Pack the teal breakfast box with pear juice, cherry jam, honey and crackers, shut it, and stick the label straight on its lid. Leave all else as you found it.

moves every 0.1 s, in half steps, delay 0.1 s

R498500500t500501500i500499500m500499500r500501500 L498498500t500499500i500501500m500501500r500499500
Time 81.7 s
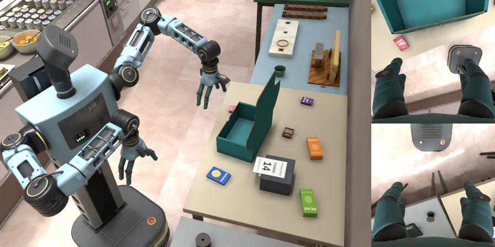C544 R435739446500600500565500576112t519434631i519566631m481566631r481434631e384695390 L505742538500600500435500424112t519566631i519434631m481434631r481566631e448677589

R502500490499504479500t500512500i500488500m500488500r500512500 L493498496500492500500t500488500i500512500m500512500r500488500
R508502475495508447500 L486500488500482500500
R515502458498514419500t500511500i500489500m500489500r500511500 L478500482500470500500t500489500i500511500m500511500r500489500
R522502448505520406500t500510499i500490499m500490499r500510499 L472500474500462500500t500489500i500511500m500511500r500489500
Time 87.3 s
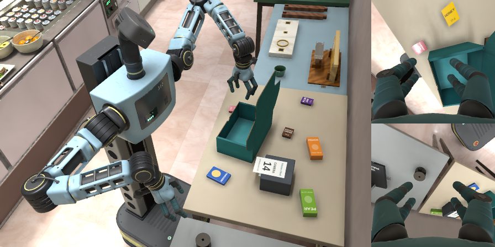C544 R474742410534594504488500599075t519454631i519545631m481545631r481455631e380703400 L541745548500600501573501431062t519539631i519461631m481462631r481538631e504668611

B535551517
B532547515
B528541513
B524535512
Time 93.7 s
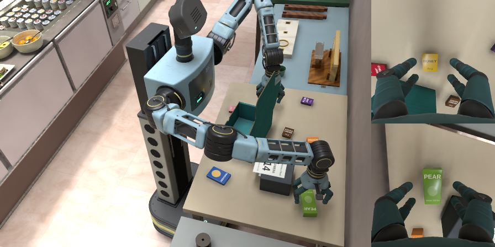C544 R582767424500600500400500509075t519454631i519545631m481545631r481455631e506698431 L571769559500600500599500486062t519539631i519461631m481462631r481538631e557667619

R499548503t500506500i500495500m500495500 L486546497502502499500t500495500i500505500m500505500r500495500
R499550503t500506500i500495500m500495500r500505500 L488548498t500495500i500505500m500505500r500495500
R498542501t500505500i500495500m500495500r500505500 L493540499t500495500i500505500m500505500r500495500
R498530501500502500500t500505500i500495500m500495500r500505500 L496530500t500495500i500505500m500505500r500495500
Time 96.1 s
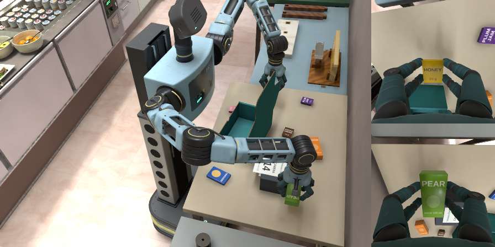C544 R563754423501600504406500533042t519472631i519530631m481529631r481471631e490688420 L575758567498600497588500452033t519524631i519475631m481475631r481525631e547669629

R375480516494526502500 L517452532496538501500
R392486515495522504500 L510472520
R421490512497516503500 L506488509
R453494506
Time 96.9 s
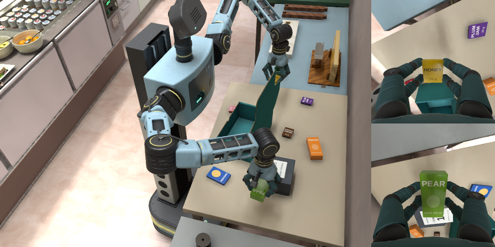C544 R540751426500600500412500548042t519472631i519530631m481529631r481471631e465685413 L578751572496600496576500435033t519524631i519475631m481475631r481525631e540670634

hold
hold
B496501500
B485502500
B470504501
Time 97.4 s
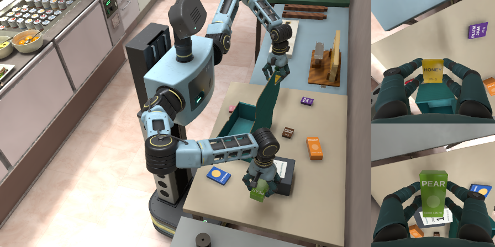C544 R539751426500600500412500548042t519472631i519530631m481529631r481471631e464685413 L578751572496600496576500435033t519524631i519475631m481475631r481525631e539670635

B456506502
B447508502
B444509501
B447508501
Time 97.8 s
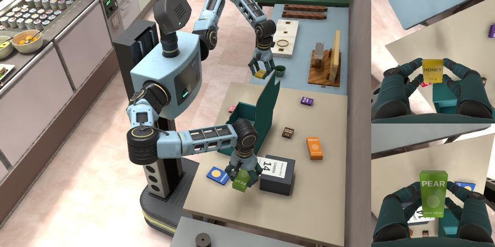C544 R523750439500600500412500548042t519472631i519530631m481529631r481471631e451685423 L561750585497600496576500435033t519524631i519475631m481475631r481525631e525670645

B456506501
B469504501
B485502501
hold
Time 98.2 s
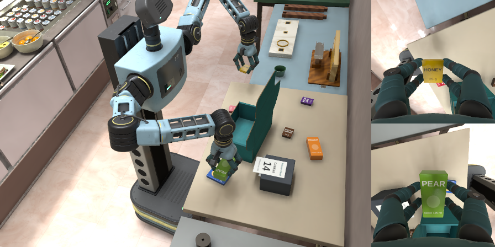C544 R510750449500600500412500548042t519472631i519530631m481529631r481471631e437685435 L547750596497600496576500436033t519524631i519475631m481475631r481525631e510670657

L505502496
hold
hold
hold
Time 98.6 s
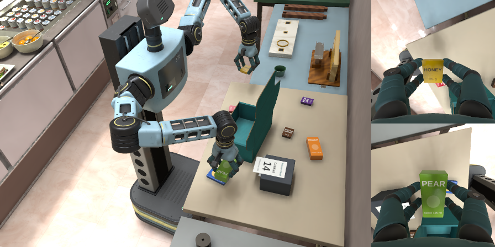C544 R511751448500600500412500548042t519472631i519530631m481529631r481471631e436685435 L548751595496600496577500436033t519524631i519475631m481475631r481525631e509670657

hold
hold
hold
hold
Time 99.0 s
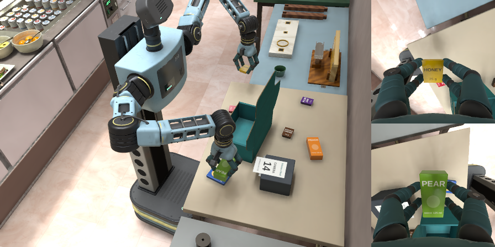C544 R511751449500600500412500548042t519472631i519530631m481529631r481471631e436685435 L548751595497600496577500436033t519524631i519475631m481475631r481525631e509670657

L498498501500496500500e503506503
L500498500500490500500e507518508
L501500497500484500500e515538516
L504502494502480499500e523558521
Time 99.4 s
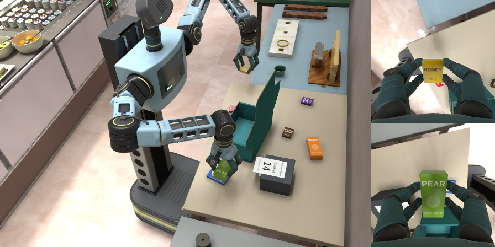C544 R510751449500600500412500548042t519472631i519530631m481529631r481471631e436685435 L548751595497600496579500438033t519524631i519475631m481475631r481525631e509671658

L503504490502480499500e529578525
L502504484501480497500e537598522
L501504480501482497500e541618518
L500504472502482499500e552634505
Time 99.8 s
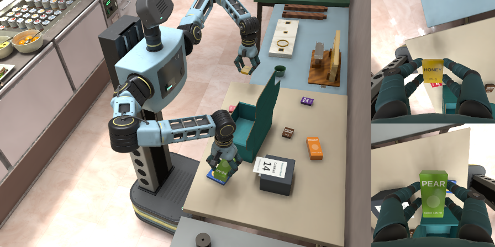C544 R511751449500600500412500548042t519472631i519530631m481529631r481471631e436685435 L549751593497600496585500447033t519524631i519475631m481475631r481525631e513682662

L497506465502484499500e556636489
Re503500501 L495506455502484499500e558620473
L494506446502488499500e562594461
L491502435501492497500e566570444
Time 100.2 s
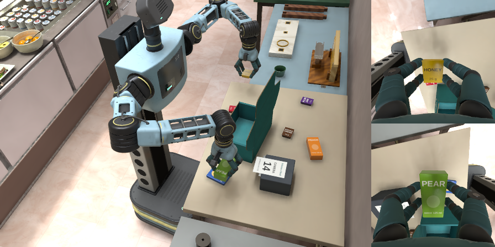C544 R511751449500600500412500548042t519472631i519530631m481529631r481471631e436685435 L549753586498600496590500457033t519524631i519475631m481475631r481525631e524707660

L486500422e571544435
L484496416501500497500e571520425
L483492412502504499500e572496420
L481488413502506499500e567476418
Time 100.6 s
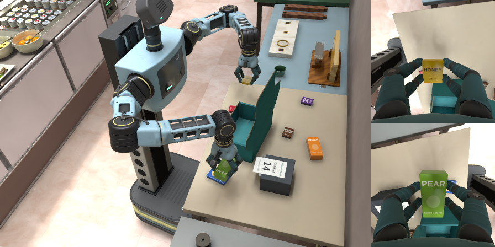C544 R511751449500600500412500548042t519472631i519530631m481529631r481471631e436685435 L547753575499600497591500458033t519524631i519475631m481475631r481525631e533712652

L480486417502510499500e559458421
L483482425501510497500e549448429
Re503496501 L488480438501508497500e536442439
L494480451501506497500e524444452
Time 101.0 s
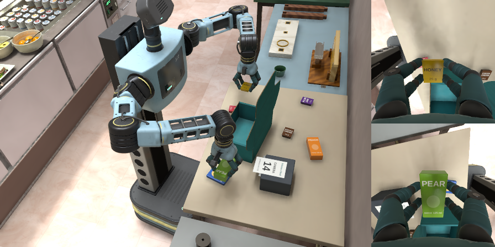C544 R511751449500600500412500548042t519472631i519530631m481529631r481471631e436685435 L544750561499600499589500454033t519524631i519475631m481475631r481525631e543707639

L499482466e513444463
L505482479e506454476
L506484487500500500500e502464484
L504490494
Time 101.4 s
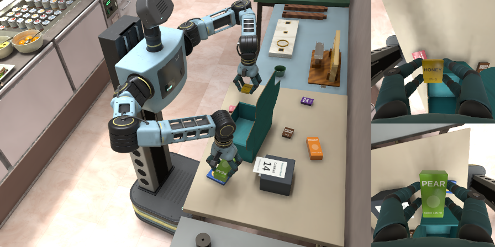C544 R510751449500600500412500548042t519472631i519530631m481529631r481471631e436685435 L544748555500600500588500452033t519524631i519475631m481475631r481525631e546698632

hold
hold
hold
R495496526499500498500 L496502489
R493494554499500496500 L493506472
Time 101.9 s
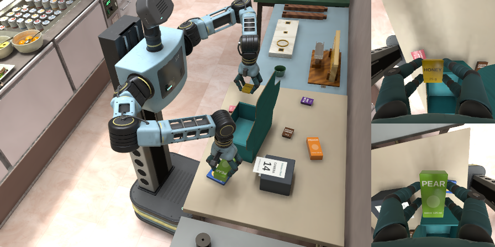C544 R510751449500600500412500548042t519472631i519530631m481529631r481471631e436685435 L545747554500600500588500452033t519524631i519475631m481475631r481525631e546695631

R497492589497500493500 L490512452
R503492617497500493500 L488516436502500499500
R520492638 L484520420
R539494648499500498500 L482526410
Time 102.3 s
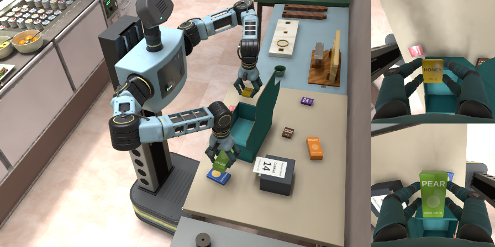C544 R510750461503600498412504548042t519472631i519530631m481529631r481471631e437683436 L544748548500600501588501452033t519524631i519475631m481475631r481525631e549695624

R557496650499500503500e624462559 L483540408501500502500
R569502649498500505500e638468577 L490556414501500504500
R574518645498500507500e640484589 L500570434500500504500
R572538633498500507500 L511582457500500504500
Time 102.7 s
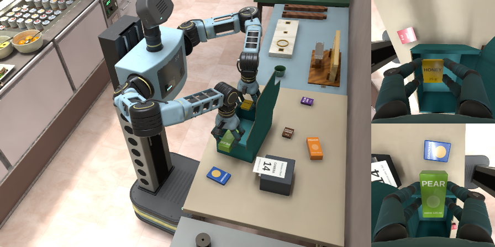C544 R518749484502600496412504548042t519472631i519530631m481529631r481471631e456677444 L542755533499600503588502452033t519524631i519475631m481475631r481525631e552697607

R556572594501500504500 L516582481496500501500
R538598554506500500500 L516578496494500496500
R523610519510500498500 L510566503493500494500
R512604504509500496500 L503556503495500493500e501518504
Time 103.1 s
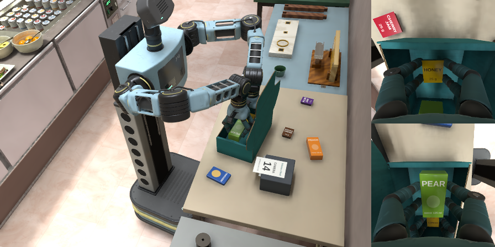C544 R529759501498600496412501548042t519472631i519530631m481529631r481471631e474680456 L544768528497600502588504452033t519524631i519475631m481475631r481525631e552703602

R506584498 L501546502
R502564499 L501536502
R500538500 L499522503
R498518501
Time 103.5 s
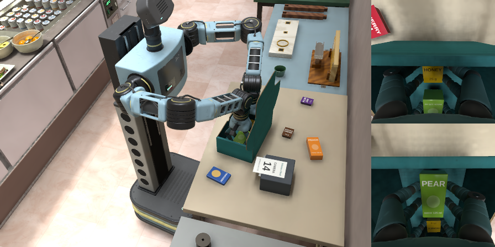C544 R531774502499600500412500548042t519472631i519530631m481529631r481471631e478688456 L545777528500600500588500452033t519524631i519475631m481475631r481525631e552706602

hold
hold
hold
hold
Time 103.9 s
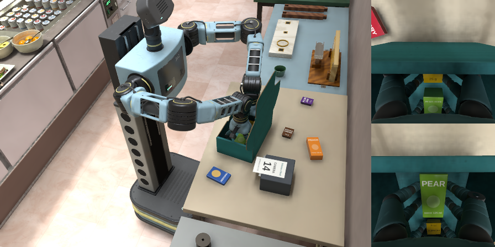C544 R531777502500600500412500548042t519472631i519530631m481529631r481471631e478689457 L545778528500600500588500452033t519524631i519475631m481475631r481525631e552706602

hold
hold
R500500500
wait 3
R498500501t500503500i500495499m500495499r500504500 L498502501t500497500i500505499m500505499r500496500
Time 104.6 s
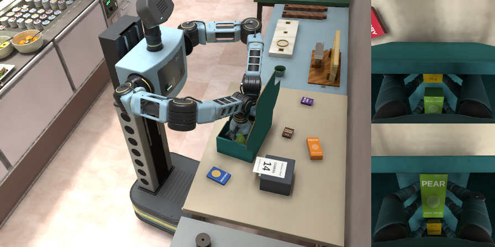C544 R531777502500600500412500548042t519472631i519530631m481529631r481471631e478690457 L545778528500600500588500452033t519524631i519475631m481475631r481525631e552706602

R498502501t500501500i500498500m500498500r500501500 L498504501t500499500i500502500m500502500r500499500
Rt500499500i500501500m500501500r500499500 Lt500501500i500499500m500499500r500501500
R498498501t500497500i500504500m500504500r500497500 L498498501t500503500i500497500m500497500r500503500
R498480501t500495500i500505500m500505500r500495500 L498484501t500505500i500495500m500495500r500505500
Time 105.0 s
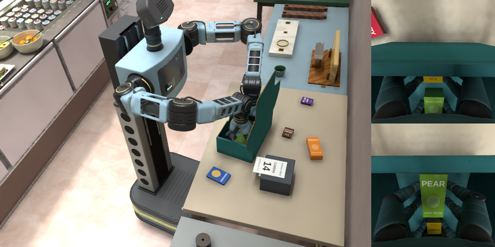C544 R531777502500600500412500548044t519470631i519531631m481530631r481469631e478690457 L545779528500600500588500452035t519525631i519474631m481474631r481526631e552706602

R497456499500500496500t500483500i500516500m500516500r500484500 L497468499t500518500i500483500m500483500r500517500
R494430496501500491500t500481500i500518500m500518500r500482500 L497450497t500519500i500482500m500482500r500518500
R489412494499498486500i500514500 L494438496499500498500t500514500i500486500
R480394488496492484500e448440477 L492426497
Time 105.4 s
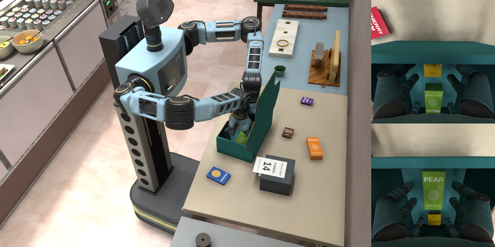C544 R531768501504600500412504548080t519452631i519547632m481547632r481453632e474685454 L545772528500600500588500452070t519544631i519457631m481458631r481542631e552704603

R470388479496482484500e436440474 L490420502499500496500
R457404463496462491500 L491412514497498493500
R446432444497442499500 L491410532498494490500
R441466427499428503500 L490426558500486494500
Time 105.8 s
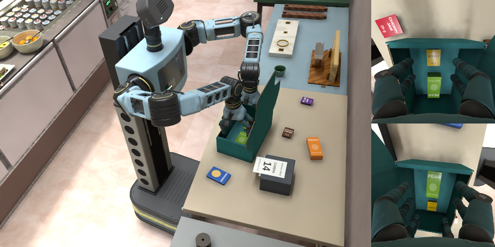C544 R526753497511599499407511536084t519450631i519550632m481550631r481450631e466678451 L544760529503600498588497453074t519545631i519455631m481455631r481545631e552699604

R443492415501420504500 L490448584503478497500
R445510410501418504500 L485476603504472499500
R450520410499418503500 L481498611503472497500e479494601
R452530416496418501500 L474524609504474499500e476510593
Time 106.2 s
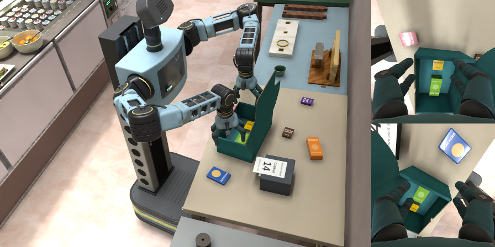C544 R517751483509599505401510492084t519450631i519550632m481550631r481450631e451681441 L542752542506600499593494463074t519545631i519455631m481455631r481545631e550695616

R457540423493418503500 L466542599504478500500e476520580
R462554431491418504500 L461560580508484503500e483528560
R470564439490420506500 L458568562509490507500e489528537
R475568447490424506500 L459568544510496509500e495526515
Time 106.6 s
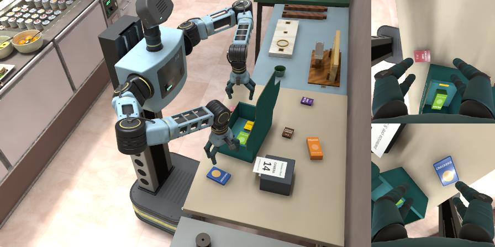C544 R510758471506600505415507448084t519450631i519550632m481550631r481450631e440688435 L537759557506600502597494474074t519545631i519455631m481455631r481545631e547698630

R478564455490430508500 L463558532507498508500
R484548470491450506500 L473540519
R491528482493470505500 L485522510503498503500
R495512493496486501500 L493508505
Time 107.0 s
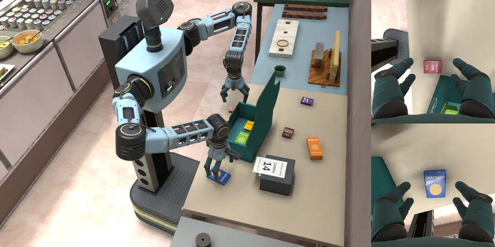C544 R507768464500600501439501421084t519450631i519550632m481550631r481450631e439692434 L531768562502600506597499476074t519545631i519455631m481455631r481545631e546701633

hold
hold
hold
R500516500t500505500i500496500m500496500r500504500 L499518503t500495500i500506500m500506500r500494500
R503532497e516502502 L501534504t500488500i500512500m500512500r500488500
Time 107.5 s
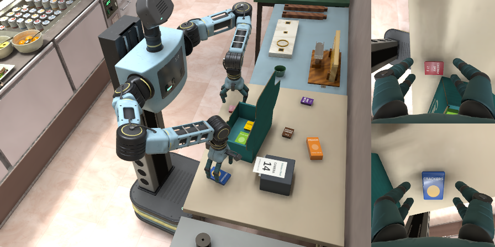C544 R507769463500600500443500418084t519450631i519550632m481550631r481450631e439693434 L531768562502600507597500476074t519545631i519455631m481455631r481545631e546702633

R503546497t500505500m500496500r500504500e518508502 L502548506m500512500r500488500
R503548497t500505500i500496500m500496500r500504500 L503548503t500488500i500512500m500512500r500488500
R500542500t500505500i500496500m500496500r500504500 L501542504t500498500i500503500m500504500r500496500
R500530500t500505500m500496500r500504500 L499530503t500496499i500506499m500506499r500494499
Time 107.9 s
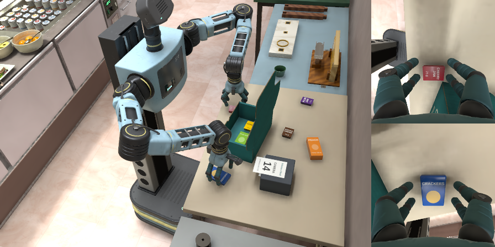C544 R507776462500600500442500418074t519455631i519546631m481546631r481454631e441694434 L531775563501600507597500476051t519533631i519466631m481466631r481534631e546704632

R498518501t500505500i500496500m500496500r500504500 Li500502500m500502500r500498500
Rt500505500i500496500m500496500r500505500 Lt500496499i500505499m500506499r500494499
Rt500505500i500496500m500496500 L498504501t500497500
Rt500505500i500496500m500495500r500505500
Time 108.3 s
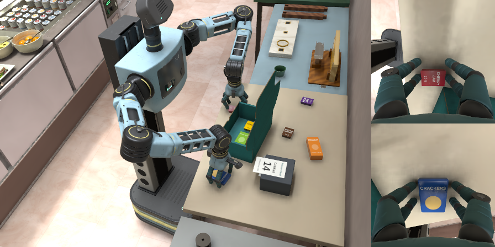C544 R507780462500600500442500418062t519462631i519541631m481541631r481459631e443696434 L531779563502600507597500476041t519529630i519471631m481468631r481532631e546706632

Rt500505500i500496500m500495500r500505500
Rt500505500i500496500m500495500r500505500 Li500501500
Rt500505500i500495500m500495500r500505500
Rt500499500i500500499m500500499r500505500
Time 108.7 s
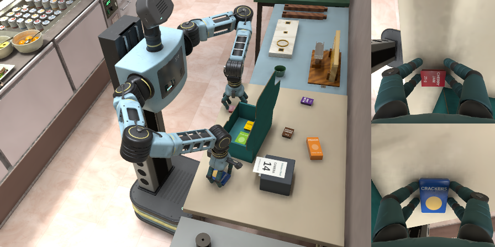C544 R507780462500600500442500418055t519467631i519538631m481537631r481464631e443696434 L531779563502600507597500476038t519527631i519473630m481468631r481532631e546706632

Rt500499500r500505500
Rt500503499i500496499m500496499r500503499
R499486503500502500500t500505499i500494500m500494500r500504499 L501490502
R500462504500504500500 L501472502
